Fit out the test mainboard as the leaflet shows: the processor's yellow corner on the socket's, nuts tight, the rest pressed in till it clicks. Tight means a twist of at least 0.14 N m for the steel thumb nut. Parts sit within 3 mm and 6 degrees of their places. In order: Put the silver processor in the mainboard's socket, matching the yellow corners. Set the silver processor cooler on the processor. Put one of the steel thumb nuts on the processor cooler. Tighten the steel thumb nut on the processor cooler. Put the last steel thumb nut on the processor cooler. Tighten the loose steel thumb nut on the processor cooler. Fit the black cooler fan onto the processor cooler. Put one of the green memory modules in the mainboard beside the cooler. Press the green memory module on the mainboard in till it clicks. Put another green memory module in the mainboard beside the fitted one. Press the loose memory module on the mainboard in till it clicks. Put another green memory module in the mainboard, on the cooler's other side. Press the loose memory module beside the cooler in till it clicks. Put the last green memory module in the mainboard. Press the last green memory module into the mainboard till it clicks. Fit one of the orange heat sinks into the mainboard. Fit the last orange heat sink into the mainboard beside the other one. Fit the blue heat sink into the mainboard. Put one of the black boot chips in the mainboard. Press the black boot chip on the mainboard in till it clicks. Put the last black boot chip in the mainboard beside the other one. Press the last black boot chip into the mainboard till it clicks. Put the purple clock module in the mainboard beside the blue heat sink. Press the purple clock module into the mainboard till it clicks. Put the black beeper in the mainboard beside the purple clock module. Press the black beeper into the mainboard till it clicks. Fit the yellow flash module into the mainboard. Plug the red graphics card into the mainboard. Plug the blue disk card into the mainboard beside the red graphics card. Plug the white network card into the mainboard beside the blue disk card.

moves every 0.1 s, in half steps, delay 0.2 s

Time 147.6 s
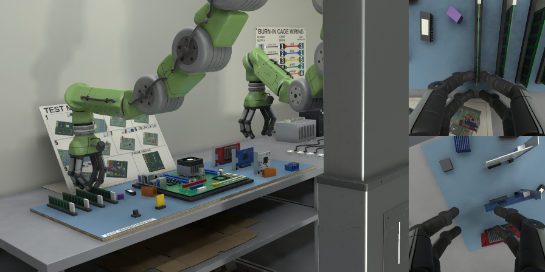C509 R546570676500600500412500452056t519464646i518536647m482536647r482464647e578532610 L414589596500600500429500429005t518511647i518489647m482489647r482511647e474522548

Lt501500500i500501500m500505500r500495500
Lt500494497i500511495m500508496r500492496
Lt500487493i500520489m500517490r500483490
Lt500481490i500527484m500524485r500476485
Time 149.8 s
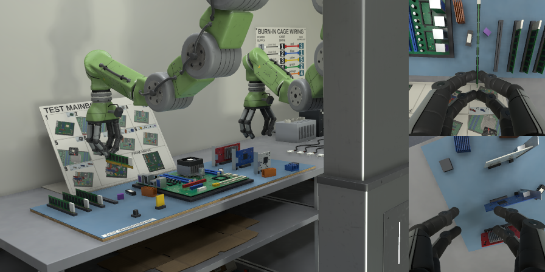C509 R546570676500600500412500452056t519464646i518536647m482536647r482464647e578532610 L428567606500600500429500429000t519507646i518493647m482495645r482505645e481521552

L606500571
L603496571500500497500
L606498571
L605498573500502497500
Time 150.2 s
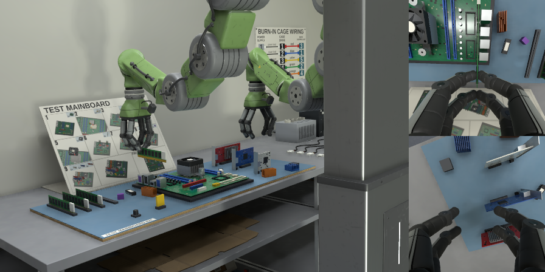C509 R546570676500600500412500452056t519464646i518536647m482536647r482464647e578532610 L450567622500600499429499429000t519507646i518493647m482495645r482505645e491521559

L606500571
L596500565
L580508555
L557526538
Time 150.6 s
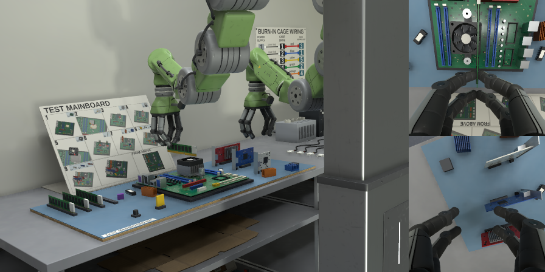C509 R546570676500600500412500452056t519464646i518536647m482536647r482464647e578532610 L472567638501600498429499430000t519507646i518493647m482495645r482505645e499518568

L530550518
L510560504
L500552497
L496534496
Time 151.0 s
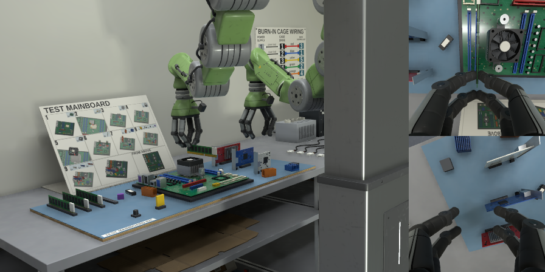C509 R547570676500600500412500452056t519464646i518536647m482536647r482464647e578532610 L485573647501600497429499430000t519507646i518493647m482495645r482505645e504515573

L497520494
L498508496
hold
L500498497
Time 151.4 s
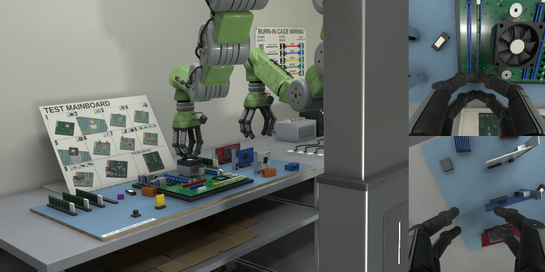C509 R546570676500600500412500452056t519464646i518536647m482536647r482464647e578532610 L485581647501600498429500430000t519507646i518493647m482495645r482505645e505516573

Li501526485
Li501526485
Li501526485
Li501526485
L497498494i501526485
Li502526485
Lt499483491i502526485
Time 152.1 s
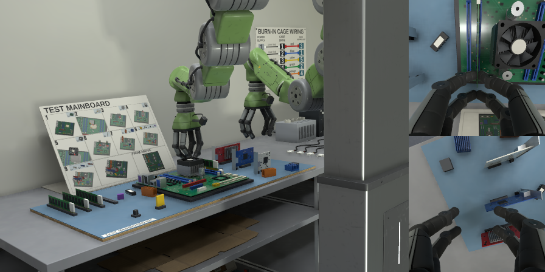C509 R546570676500600500412500452056t519464646i518536647m482536647r482464647e578532610 L485582647501600498429500430000t519507646i518493647m482495645r482505645e505517573

Li502526485
Li502526485
Li502526485
L501498496i502526485
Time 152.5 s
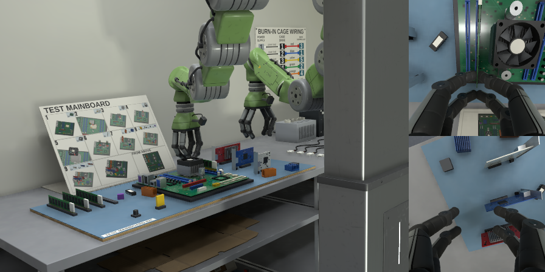C509 R546570676500600500412500452056t519464646i518536647m482536647r482464647e578532610 L485582647501600498429500430000t518507646i518493647m482495645r482505645e504517573

L503500497i502526485
L503502497i502526485
L501504496i501526485
L498506496i501526485
L498510496i501526485
L500508497i501526485
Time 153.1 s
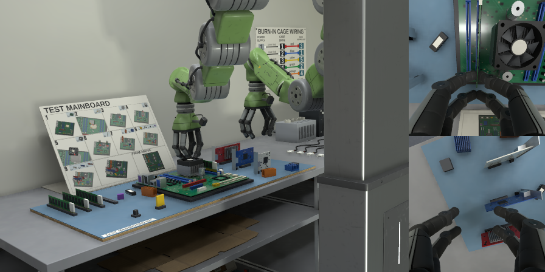C509 R546570676500600500412500452056t519464646i518536647m482536647r482464647e578532610 L485583647501600498429500430000t518507646i518493647m482495645r482505645e505517573

L501506496i501526485
L501504496i501526485
hold
hold
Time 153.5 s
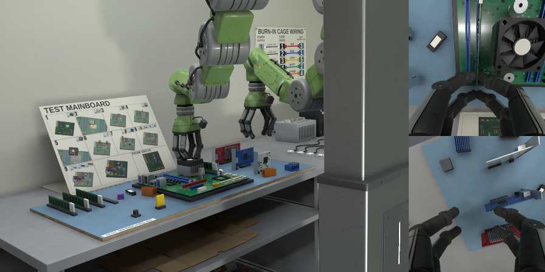C509 R546570676500600500412500452056t519464646i518536647m482536647r482464647e578532610 L485585647501600498429500430000t518507646i518493647m482495645r482505645e504517573

hold
Lt500491496i501514494m500512494r500488494
Lt501500500i500501500m500501500r500499500
Lt500501500i500499500m500499500r500501500
Lt500501500i500499500m500499500r500501500
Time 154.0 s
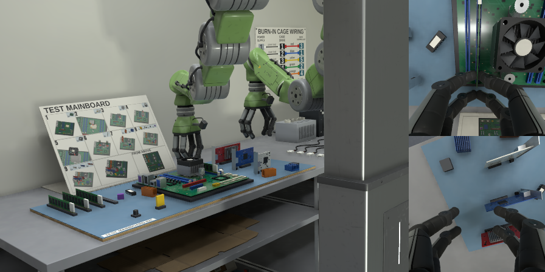C509 R546570676500600500412500452056t519464646i518536647m482536647r482464647e578532610 L485585647501600498429500430000t518507646i518493647m482494646r482505645e505517573

Lt500502499i500498499m500498499r500502499
Lt500502499i500498499m500498499r500502499
Lt500503500i500497500m500497500r500503500
Lt500502500i500496500
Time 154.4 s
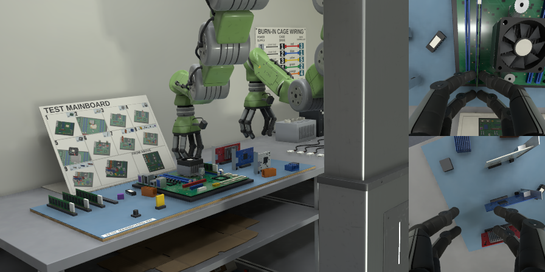C509 R546570676500600500412500452056t519464646i518536647m482536647r482464647e578532610 L485585647501600498429500430003t518510646i518491647m482492646r482508646e505517573

L500496497i500497500m500497501r500503501
L500494497t500501500m500497501r500503501
L500486497500502500500
L501480496500504500500
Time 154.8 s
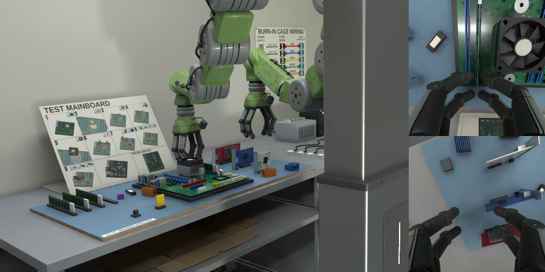C509 R546570676500600500412500452056t519464646i518536647m482536647r482464647e578532610 L485585647501600498429500430009t518512646i518487647m482489646r482511646e505517573

L503472494500516500500
L505468491500534500500
L513468490500556500500r500501500
L522474485501574501500
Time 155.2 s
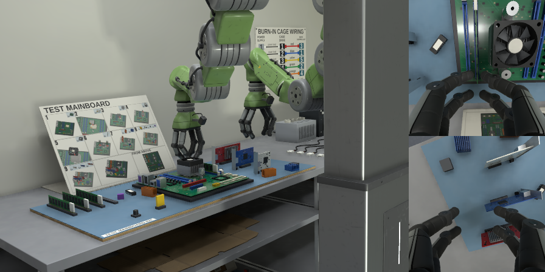C509 R546570676500600500412500452056t519464646i518536647m482536647r482464647e578532610 L486581647501600498423500436010t518513646i518487647m482488646r482512646e505517573

L528480480501584501500
L531488477500586500500
L532494478500588500500
L532500478500590500500
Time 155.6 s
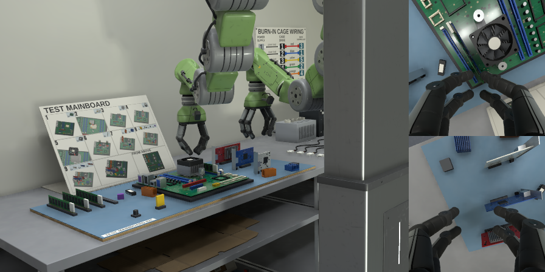C509 R546570676500600500412500452056t519464646i518536647m482536647r482464647e578532610 L490576644500600499401500483010t518513646i518487647m482488646r482513646e507520570

L531506480500586500500
L529510481501580499500
L524516484501566499500
L515518487500548500500
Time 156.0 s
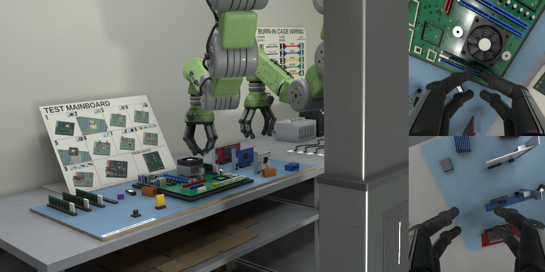C509 R546570676500600500412500452056t519464646i518536647m482536647r482464647e578532610 L497577640499600500410500544010t518513646i518487647m482488646r482513646e511523565

L508514491500530500500
L504510496500518500500
L500506497
L500502497
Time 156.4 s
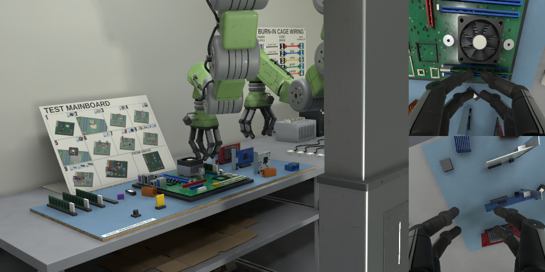C509 R546570676500600500412500452056t519464646i518536647m482536647r482464647e578532610 L499580638500600500428500569010t518513646i518487647m482488646r482513646e513526562

L500500497500500500500
hold
hold
L501500496t500496500i500505500m500505500r500495500
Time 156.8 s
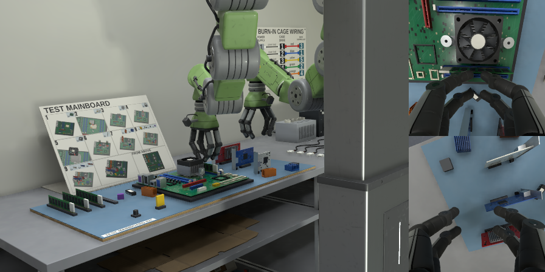C509 R546570676500600500412500452056t519464646i518536647m482536647r482464647e578532610 L500581638500600500430500571010t518513646i518487647m482488646r482513646e513526562

L500502494
L500508494t500496500i500505500m500505500
L500512494t500496500i500505500m500505500r500495500
L500514494t500496500i500505500m500504500r500495500
L498520493t500496501
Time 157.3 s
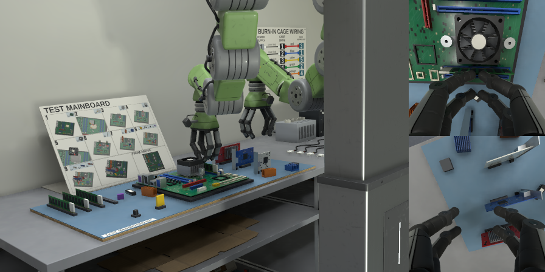C509 R546570676500600500412500452056t519464646i518536647m482536647r482464647e578532610 L500582638500600500430500571002t518509646i518491647m482492647r482509646e513526562

L500524492t500494497i500508496m500511495r500490495
L498528490t500487494i500518491m500521489r500480489
L498528490t500482490i500527485m500528483r500473484
L500526489498500496500i500525486m500527484
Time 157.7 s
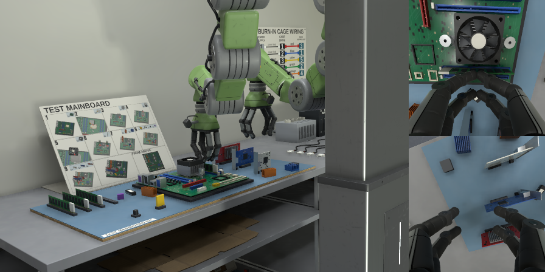C509 R547570675500600500412500452056t519464646i518536647m482536647r482464647e578532610 L500582638499600501430499571000t518506647i518493646m482494647r482506647e513526562

hold
hold
L503512491t500484492i500525487m500526485r500475485
L503498494t500490495i500517492m500518490r500482490
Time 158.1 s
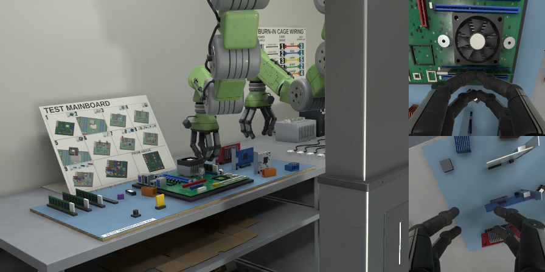C509 R547570676500600500412500452056t519464646i518536647m482536647r482464647e578532610 L499582639499600501430499571000t518505645i518495645m482495646r482505646e513526562

L501486496t500501499i500502498m500502497r500498497
L496470493501496499500t500509501i500491501m500491500r500508500
L480448483501488499500t500509501i500490501m500490500r500509501
L460438473501480499500m500492501
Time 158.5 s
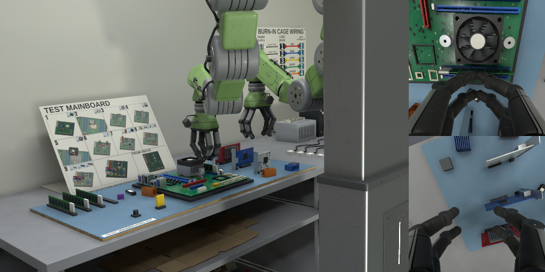C509 R546570676500600500412500452056t519464646i518536647m482536647r482464647e578532610 L499581638500600500430500571000t518507646i518495645m482494646r482506646e513526562

L427452458501470499500
L401474444501460499500r500502500
L386490437501452499500
L381496436501448499500
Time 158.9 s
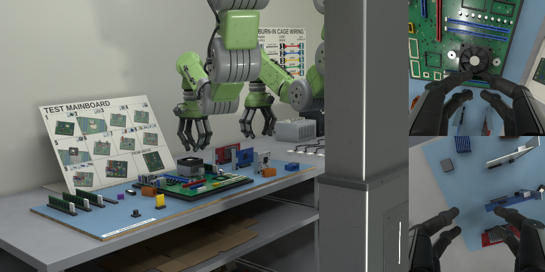C509 R547570676500600500412500452056t519464646i518536647m482536647r482464647e578532610 L489571632500600502419499558014t518515647i518485646m482486646r482514647e509525559

L383498434501444499500
L386500434503442500500
L387500433503440500500
L388498434503440500500
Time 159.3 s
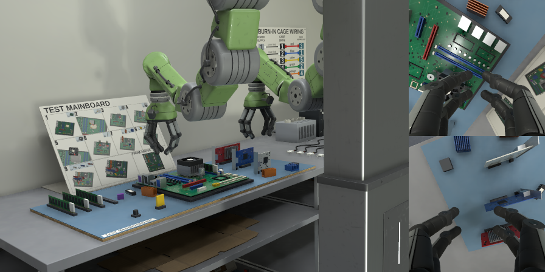C509 R546570676500600500412500452056t519464646i518536647m482536647r482464647e578532610 L464570620501600504403500523014t518515647i518485646m482485647r482515647e500528552

L387498436503438500500
L384500436503440503500
L384500436503442503500
L387500436503446503500
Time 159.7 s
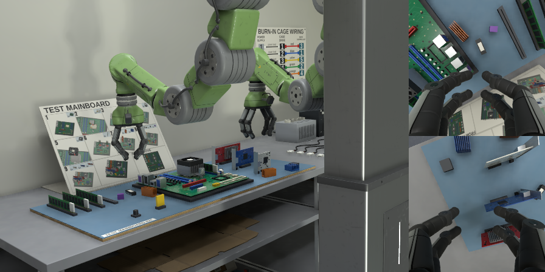C509 R546570676500600500412500452056t519464646i518536647m482536647r482464647e578532610 L441570607500600507402501480014t518515647i518485646m482485647r482515647e491528547

L390506436503450503500
L397514440502454504500
L418536452502464504500
L444554469502472504500
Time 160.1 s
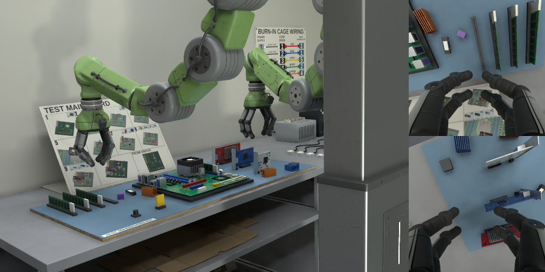C509 R546570676500600500412500452056t519464646i518536647m482536647r482464647e578532610 L417571594496600508417501445014t518515647i518485646m482485647r482515647e481526543

L471558484501482501500
L490544493501490501500
L501528499500496503500
L506516500
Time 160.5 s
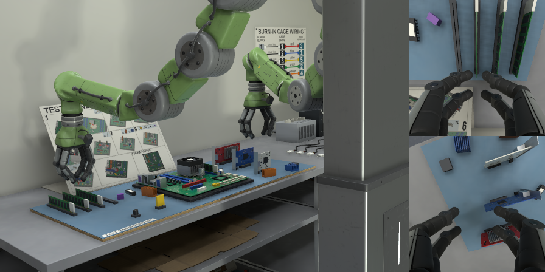C509 R546570676500600500412500452056t519464646i518536647m482536647r482464647e578532610 L406582588494600507428501431014t518515647i518485646m482485647r482515647e474525541

hold
hold
hold
hold
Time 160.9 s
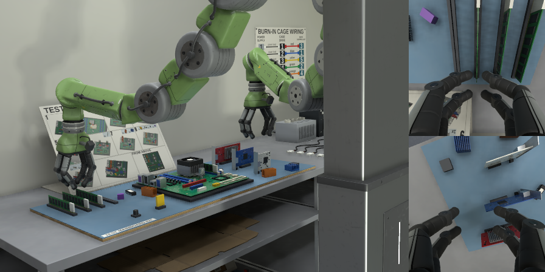C509 R546570676500600500412500452056t519464646i518536647m482536647r482464647e578532610 L407585588493600507429500430014t518515647i518485646m482485647r482515647e475526541

hold
hold
L503498500
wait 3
L501506499
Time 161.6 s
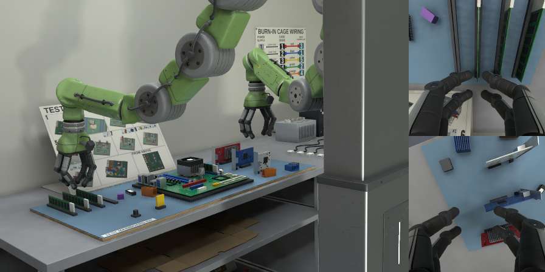C509 R546570676500600500412500452056t519464646i518536647m482536647r482464647e578532610 L407585588493600507429500430014t518515647i518485646m482485647r482515647e475526541

L500514500500498500500
L501518499
L501516499
L503512497
hold
